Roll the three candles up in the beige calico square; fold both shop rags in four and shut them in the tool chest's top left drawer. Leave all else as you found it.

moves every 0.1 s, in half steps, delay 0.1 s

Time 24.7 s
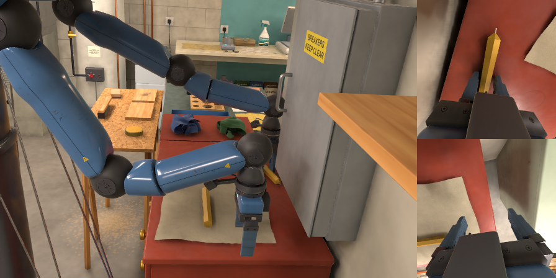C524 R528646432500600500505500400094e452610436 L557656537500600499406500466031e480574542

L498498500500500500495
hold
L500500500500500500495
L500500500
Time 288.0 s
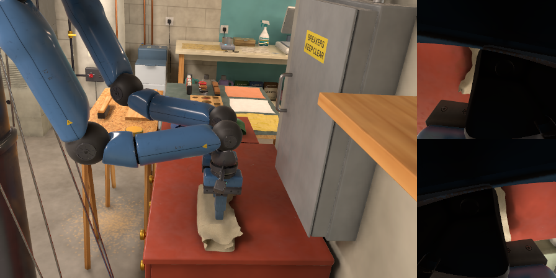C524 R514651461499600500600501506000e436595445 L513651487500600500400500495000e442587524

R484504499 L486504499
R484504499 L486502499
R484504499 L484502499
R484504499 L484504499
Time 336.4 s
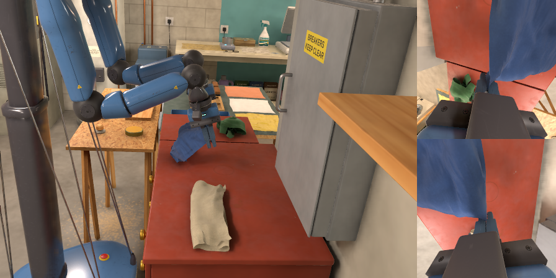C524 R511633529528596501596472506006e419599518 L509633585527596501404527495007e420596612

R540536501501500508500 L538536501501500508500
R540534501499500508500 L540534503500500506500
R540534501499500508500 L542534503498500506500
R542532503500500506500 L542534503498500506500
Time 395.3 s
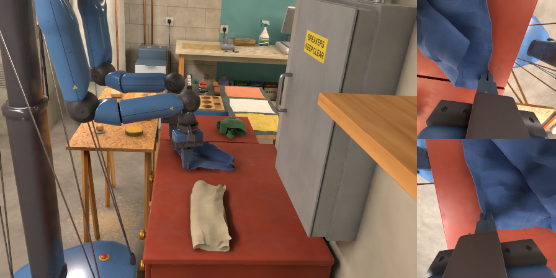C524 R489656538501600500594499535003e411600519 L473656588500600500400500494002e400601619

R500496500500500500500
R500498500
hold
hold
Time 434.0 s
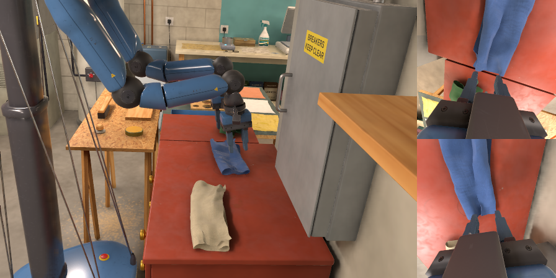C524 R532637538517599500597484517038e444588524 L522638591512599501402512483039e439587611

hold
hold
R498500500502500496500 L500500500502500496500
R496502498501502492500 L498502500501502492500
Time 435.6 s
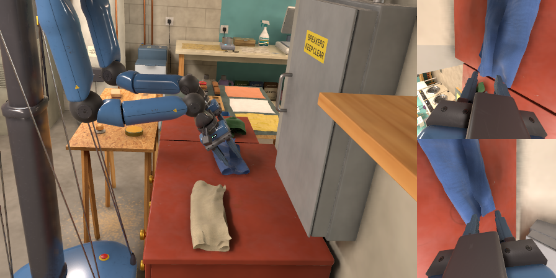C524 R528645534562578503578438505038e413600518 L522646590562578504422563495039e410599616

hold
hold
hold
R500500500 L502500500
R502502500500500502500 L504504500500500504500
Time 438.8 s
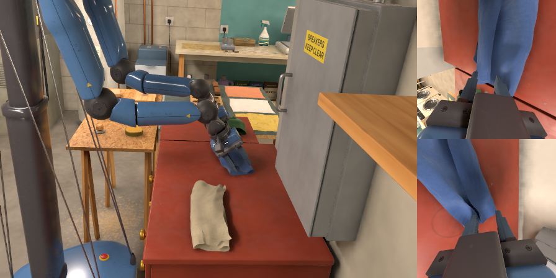C524 R537651534558581503581441504041e424597520 L526652590550586503414550496039e421596614

R502498500
hold
hold
hold
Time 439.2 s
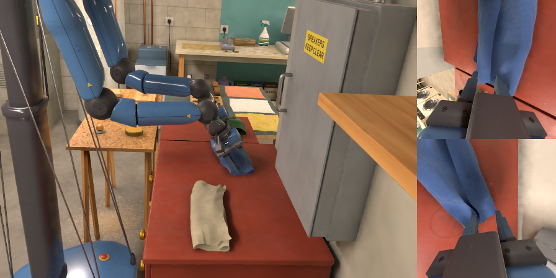C524 R538651534559581503581441504041e424597520 L526652590550586503414550496039e421596614

R498500500
R496500500500500502500
R492502501500500504500
R488502499500500506500
R486502499499500508500
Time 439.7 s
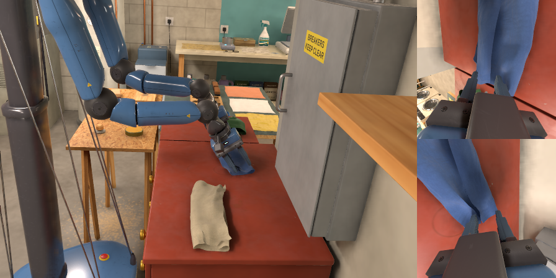C524 R536651534556583503582444504041e424597520 L526652590550586503414550496039e421596614

R486502499499500512497
R486504501499500518500
R488506499500500522500
R490504499500500522500
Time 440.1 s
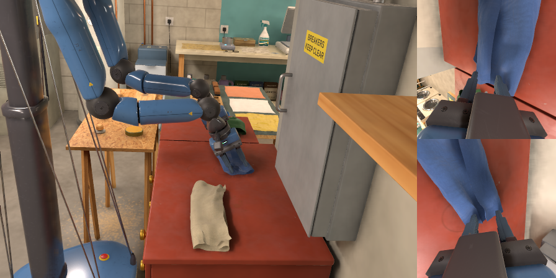C524 R533652534546589503589454505038e427596520 L526652590550586503414550496039e421596614

R492502499499500520500
R494502500499500516500
R494502500499500510500
hold
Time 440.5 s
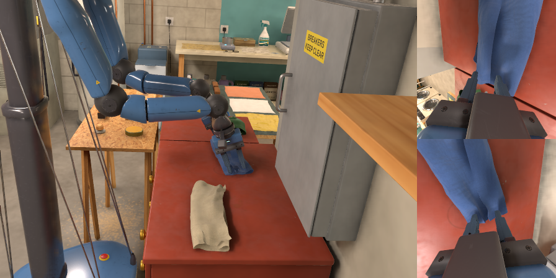C524 R532653533535594502593465505038e432595520 L526652590550586503414550496039e421596614

hold
hold
R500496500500500502500
R500494500500500504497
R502490500499500510500
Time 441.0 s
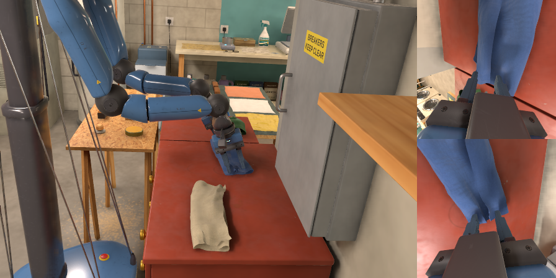C524 R531652534533594502594466505038e433594521 L526652590550586503414550496039e421596614

R502486498499498514495
R506484498499498518500
R508486499498498522500
R510488499498496522500
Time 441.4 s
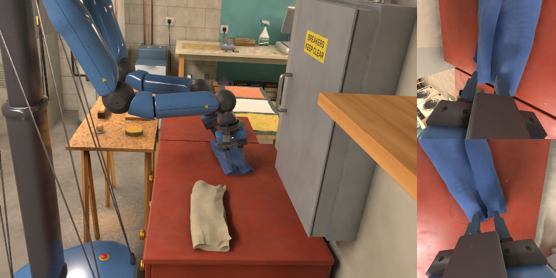C524 R532650533524597502597476506033e439591521 L526652590550586503414550496039e421596614

R510492499498496522497
R508494499499498516500
R506496500499498510500
hold
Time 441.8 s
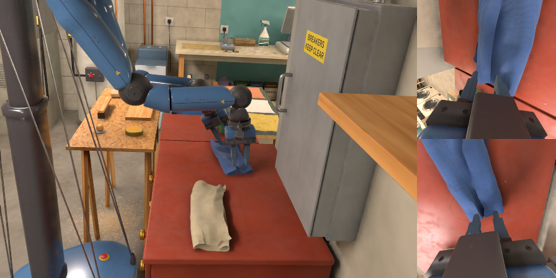C524 R534648533508600500599492509030e451584522 L526652590550586503414550496039e421596614

hold
hold
R500500500500498500504
R498504502500496502511
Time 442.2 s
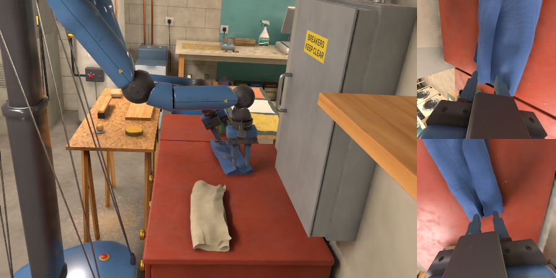C524 R534648533507600500599493509030e451584523 L526652590550586503414550496039e421596614

R496508502500492506500
R494512502500490506516
R494516502498490506500
R496518504498492506500
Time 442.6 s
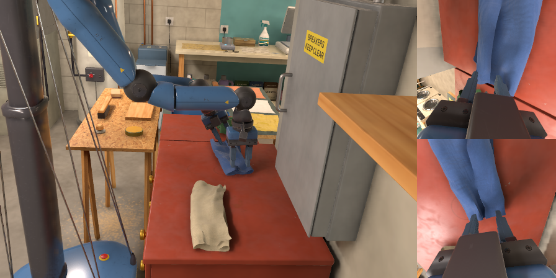C524 R534650534504600500599496515046e453583523 L526652590550586503414550496039e421596614

R498516504
R498514502500498502500
R498510500
R498506500500498500500
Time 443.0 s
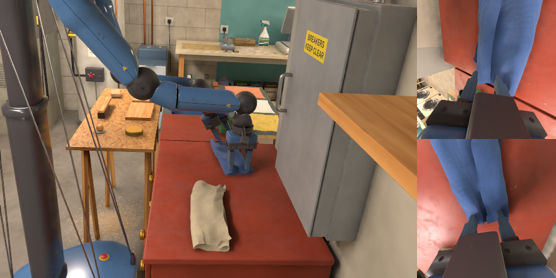C524 R533654534500600500598500519046e455581523 L526652590550586503414550496039e421596614

hold
hold
hold
R500500500
R500504500
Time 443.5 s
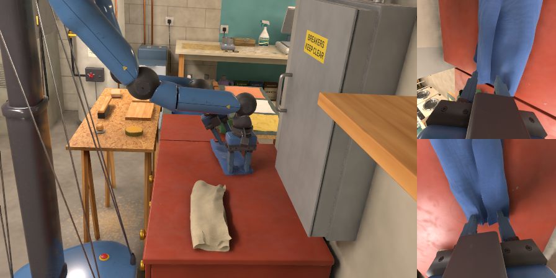C524 R533655534500600500598500520046e455581523 L526652590550586503414550496039e421596614

R500506500
R500506500
R500506500
R500508500
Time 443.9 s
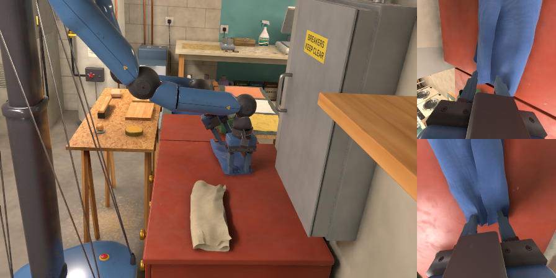C524 R533656534500600500598500520046e455581524 L526652590550586503414550496039e421596614

R500508500500500502506
hold
hold
hold
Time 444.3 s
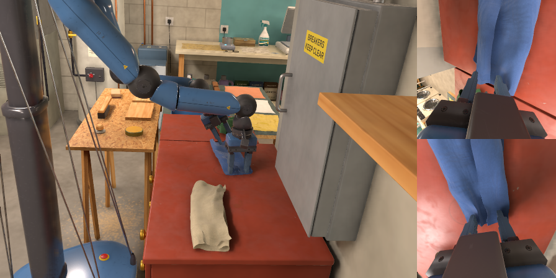C524 R533656534500600500598500520046e456580524 L526652590550586503414551496039e421596614

hold
R498506498
R498504498500500500506
hold
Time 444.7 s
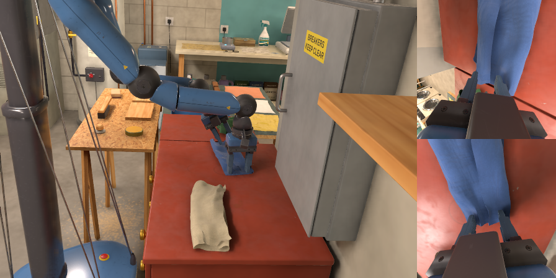C524 R533656534501600500598499520056e455581523 L526652590550586503414551496039e421596614

R498506500
R498508500
R498508500500500502506
hold
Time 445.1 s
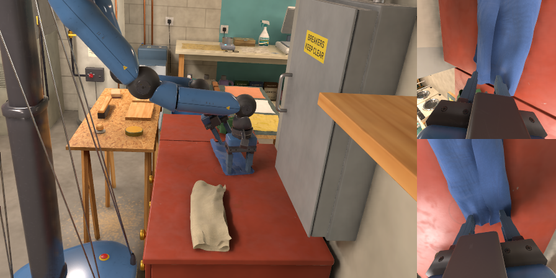C524 R533656534501600500598499519061e455581523 L526652590550586503414551496039e421596614

hold
hold
R498508498500500502507
hold
hold
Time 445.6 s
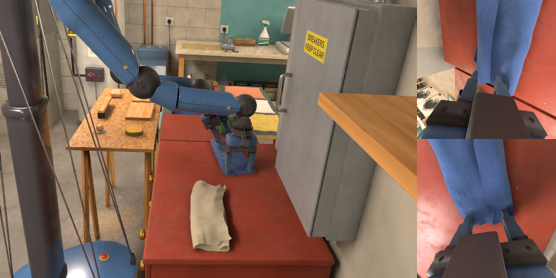C524 R533656534501600500598499519067e456580523 L526652590550586503414551496039e421596614

hold
R498508498500500502507
hold
hold
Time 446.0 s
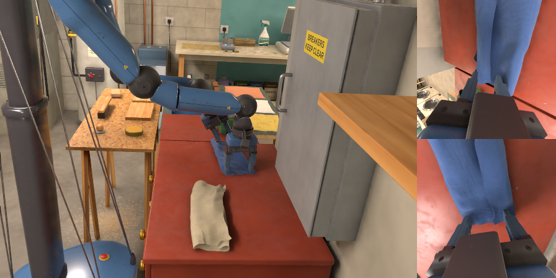C524 R533656534501600500598499519073e456580523 L526652590550586503414551496039e421596614

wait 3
R498504500
R496504498498500504500
R494504498499502508500
R492502499499502510496
R492502499499502512500
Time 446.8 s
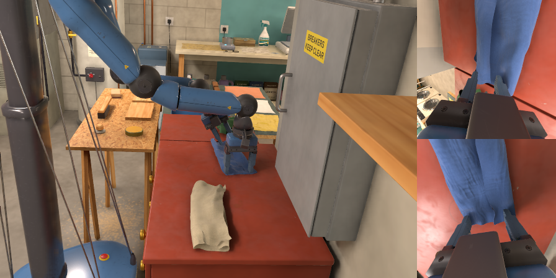C524 R533656534498600500598502519074e458579524 L526652590550586503414550496039e421596614

R492502499499504512490
R494504498499504510490
R496504498499504508490
R498506498498504506490
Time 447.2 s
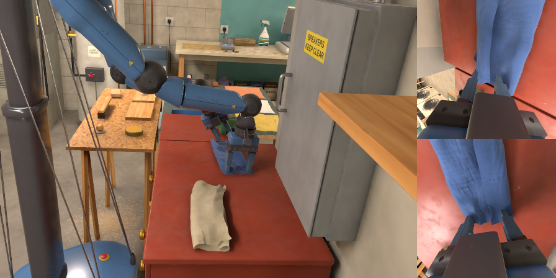C524 R533655534492600499598508517063e461576524 L526652590550586503414550496039e421596614

R500506500498504504490
R500506500500504504490
R500506500500504504490
R500508498500504502490
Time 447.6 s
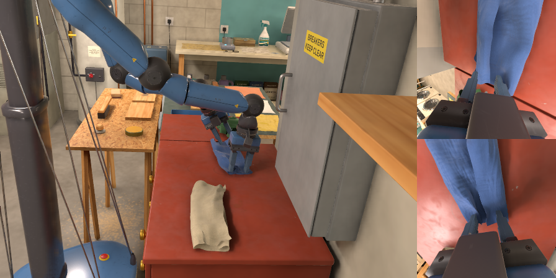C524 R533655534490600499599510514042e463573524 L526652590550586503414551496039e421596614

R498506498498502502495
R496506498
hold
hold
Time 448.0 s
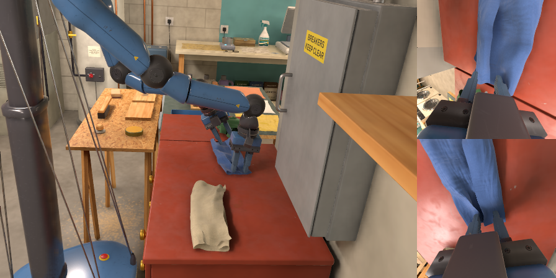C524 R534655534490599499599510513030e465572525 L526652590550586503414550496039e421596614

R496506498500500502497
R496506498500500502509
hold
R496506498500500502497
